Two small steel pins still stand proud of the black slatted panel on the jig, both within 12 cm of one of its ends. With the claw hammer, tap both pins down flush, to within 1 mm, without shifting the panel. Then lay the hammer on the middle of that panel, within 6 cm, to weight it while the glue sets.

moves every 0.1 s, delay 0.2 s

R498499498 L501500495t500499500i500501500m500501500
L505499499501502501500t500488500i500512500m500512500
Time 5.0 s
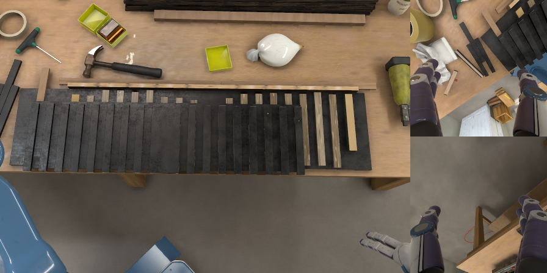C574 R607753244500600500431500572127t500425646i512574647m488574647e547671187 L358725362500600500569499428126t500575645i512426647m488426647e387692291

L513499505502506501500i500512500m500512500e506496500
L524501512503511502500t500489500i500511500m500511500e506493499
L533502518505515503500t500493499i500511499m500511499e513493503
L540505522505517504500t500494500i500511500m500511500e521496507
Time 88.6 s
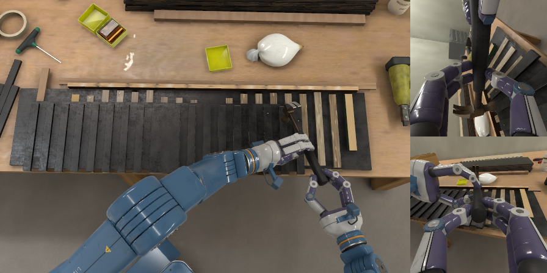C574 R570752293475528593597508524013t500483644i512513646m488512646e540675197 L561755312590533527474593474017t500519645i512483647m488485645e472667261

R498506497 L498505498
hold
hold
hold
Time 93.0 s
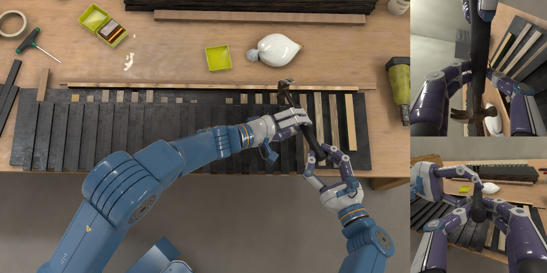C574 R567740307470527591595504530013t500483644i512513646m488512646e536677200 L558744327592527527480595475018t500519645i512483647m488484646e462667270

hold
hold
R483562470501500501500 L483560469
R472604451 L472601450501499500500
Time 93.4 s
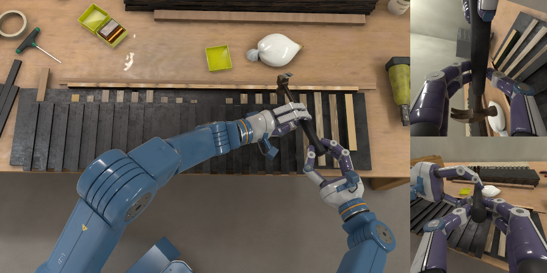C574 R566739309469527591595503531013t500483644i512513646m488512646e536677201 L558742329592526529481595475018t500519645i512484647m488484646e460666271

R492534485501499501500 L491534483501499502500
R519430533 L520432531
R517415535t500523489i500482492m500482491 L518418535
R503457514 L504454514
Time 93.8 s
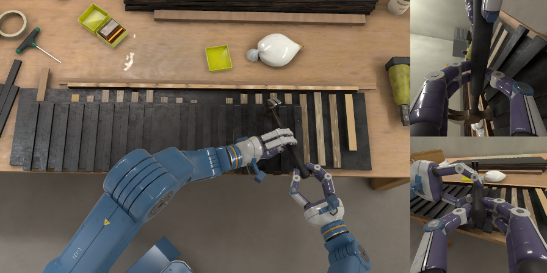C574 R564755302468525592595504532013t500483644i512513646m488512646e539684203 L555759322592527530480595476017t500518645i512484646m488484646e468675273

R499492501 L498491500
hold
R497510495 L498509495
R481560472500501499500 L484559471500501498500
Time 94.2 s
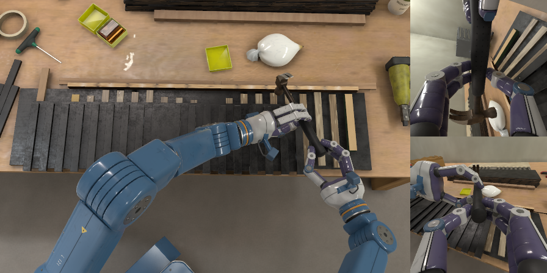C574 R567739309468526591595503532013t500483644i512513646m488512646e537679201 L558743329592527529480595476017t500518645i512484646m488484646e461666271

R471595455500502498500 L473596454500501497500
R491528487 L492530486
R517430532i500480491m500482492 L518431531
R516412535 L517415535t500478489m500522491
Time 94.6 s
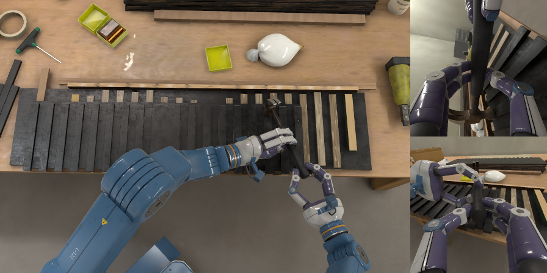C574 R561760299470526592595502531013t500483644i512513646m488512646e539683204 L553763319593524529482595476017t500518645i512484646m488483646e468676275

R502456513 L502453513m500517493
hold
R501500500500500500500
L501499500
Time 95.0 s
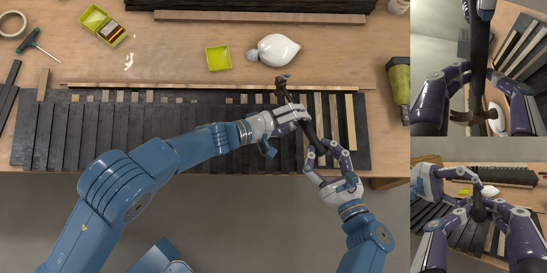C574 R566739309470527592595502531013t500484644i512514646m488513646e536678201 L558743328593525528482595475016t500518645i512484646m488485646e461668272

hold
hold
R496498497
R489533484 L491532484501501499500
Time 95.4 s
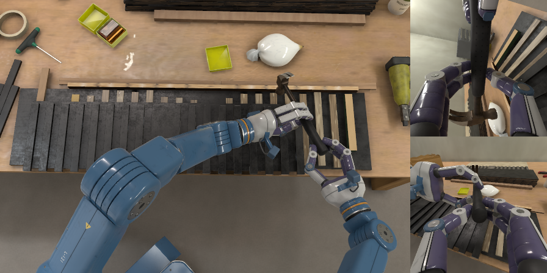C574 R567739309470527592595502531013t500484644i512514646m488513646e536678201 L559743329593525528482595475016t500518645i512484646m488485646e461667272

R474593459501501499500 L477592458501502499500
R479571468501502499500 L481572467
R505469514 L507469513
R519407539 L519413537500501500500t500478490m500522491
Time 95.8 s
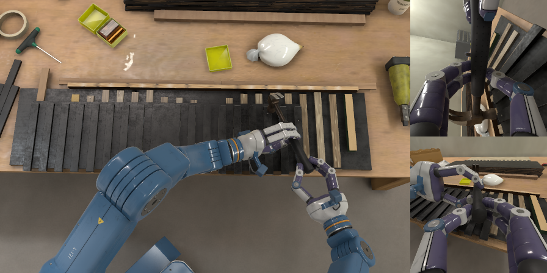C574 R563755302471527592595501530013t500484644i512514646m488513646e537681203 L555759322593524527483596476016t500518645i512484646m488484646e466674275

R508436523 L510432524t500476489m500517493
R501477505 L500476505
hold
hold
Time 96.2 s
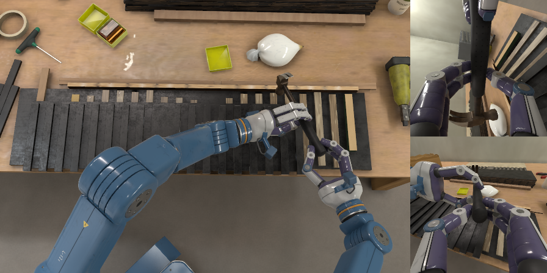C574 R566739309472527592596500529013t500484644i512514646m488513646e535677202 L558743329594523526483596476016t500518645i512484646m488485646e461669273

R497498499
R493506493 L494505493
R480557471501501500500 L483555470
R471600453 L473599453501501500500
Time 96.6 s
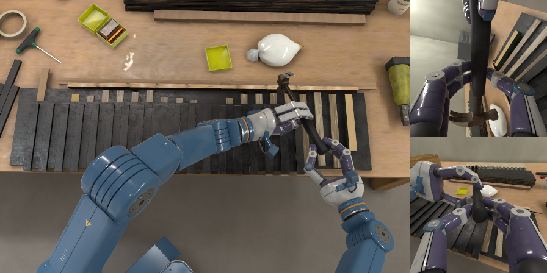C574 R567739309472527592596500529013t500484644i512514646m488513646e535677201 L559743329594523527483596476016t500518645i512484646m488485646e461668273

R489537484500501501500 L490537483
R517431533t500521490i500479490 L518432531500501500500i500519492m500519492
R517407538500500499500 L519411537m500522491
R503454513 L504450514t500476488m500517492
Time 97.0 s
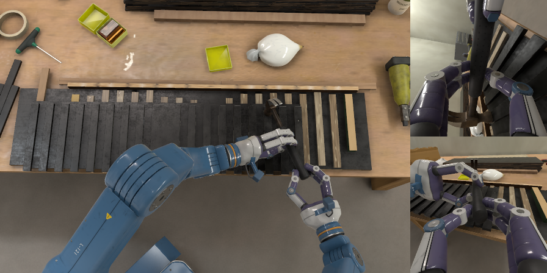C574 R563756302473525593596501528013t500484644i512514646m488513647e537683204 L556760322594523526483596477016t500517645i512484646m488485646e468678276

R499489501
hold
R498508498 L499506497
R482554473 L483553472
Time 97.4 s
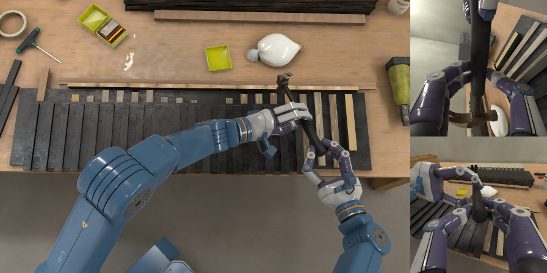C574 R566738309474526593596500527013t500484644i512514646m488513646e534676201 L559742329594523525483596477016t500518645i512484646m488485646e461669273

R469597450500500500500 L470596449500500500500
R488537480 L488539478
R518433532 L519434530
R519409539 L521411539t500481492i500520492m500519492
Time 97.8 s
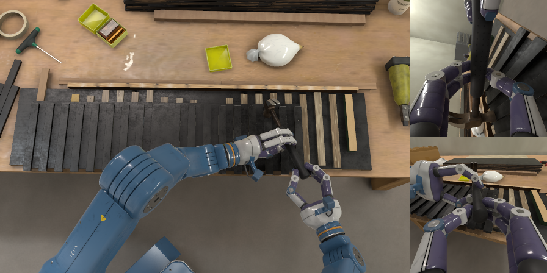C574 R559764297474527592596501527013t500484644i512514646m488513647e536682204 L552766318594523526483596476014t500515644i512484646m488483646e467677276

R504452516 L505447516t500480491m500516493
R498489501
L501496500
R500501502 L501498501
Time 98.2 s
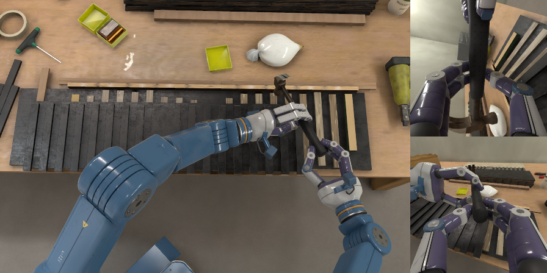C574 R566738308473527593596500528013t500484644i512514646m488513647e535676201 L559742329594523525483596476012t500515644i512485646m488487646e461669273

R498496507 L500493507
R498492513t500520491i500478489m500481490 L500489513
R499493512 L500490512
hold
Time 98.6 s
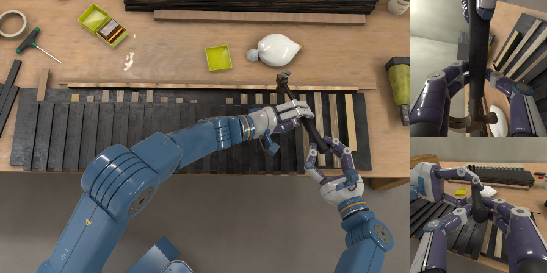C574 R567738311473527593596500528013t500484644i512514646m488513647e535677202 L560742331594524525482595476012t500515644i512485646m488487646e461669274

hold
hold
R498505487500501500500 L499502487501501499500
R499514477499502500500 L501511477500502499500
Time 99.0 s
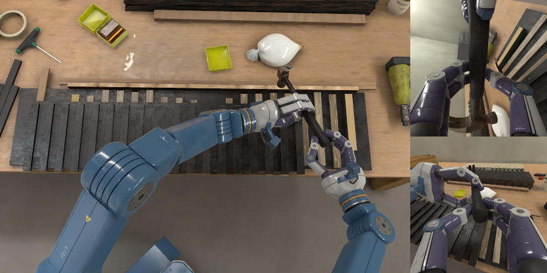C574 R568737314473527593596500528013t500484644i512514646m488513646e535679203 L561742334594524525482595476012t500515644i512485646m488487646e460670275

R501521468498503500500 L504520468499502499500
R502524463498504500500 L504523463499503499500
R501526461498504500500 L504525461499503499500
R500525464498503500500 L503522464499503499500
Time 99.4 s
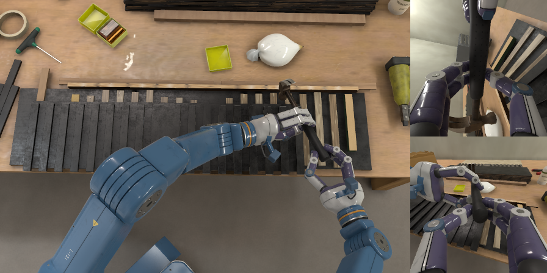C574 R569742306475528593597500526013t500484644i512514646m488513646e536676201 L562747327594523523483595475012t500515644i512485646m488487646e464671273

R499522474 L501520474
R499517486 L500515486500502499500
R499513495499501501500 L499511494
R498510498 L498508497
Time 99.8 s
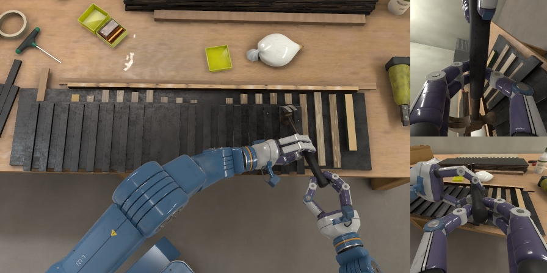C574 R570753292479530593598500522013t500484644i512514646m488513646e539674197 L563758313595523519482595473012t500515644i512485646m488487646e473674268

R498506499 L498503498501500500500
hold
R498499498
hold
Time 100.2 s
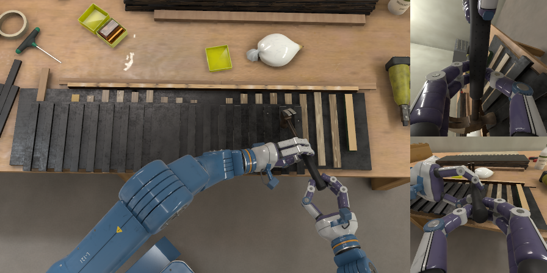C574 R570757292480531593598500521013t500484644i512514646m488513646e541676197 L564762312595523518482595473012t500515644i512485646m488487646e474677269

Rt500519492m500481491 L498498499t500485494i500515494m500512495
Lt500495498i500505498m500504498
L498498498t500501500i500499500m500499500
Lt500503500i500497500m500497500
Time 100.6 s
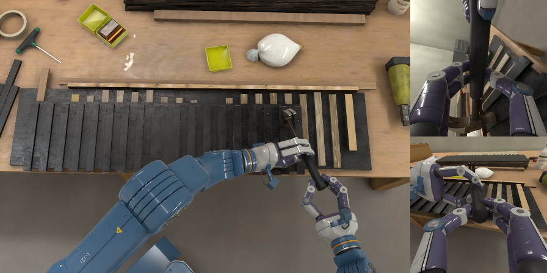C574 R570757291480531593598500521013t500484644i512514646m488513646e541676197 L564762312595523518482595474012t500515644i512485646m488487646e475678269

Lt500504500i500495500m500495500
Lt500507501i500492500m500491500
Lt500508501m500491500
Ri500477488 Lt500504501i500496500m500495501
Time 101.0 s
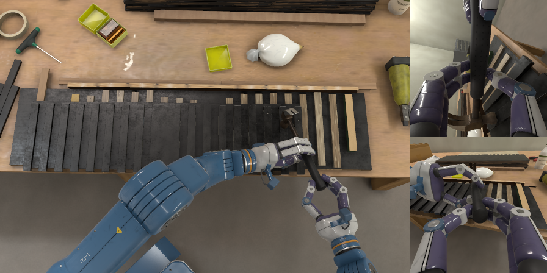C574 R570757291480531593598501521013t500484644i512514646m488513646e541676197 L564762312596523518482595474021t500520644i512481647m488483646e475678269

Li500499500
hold
hold
L497498498500499502500
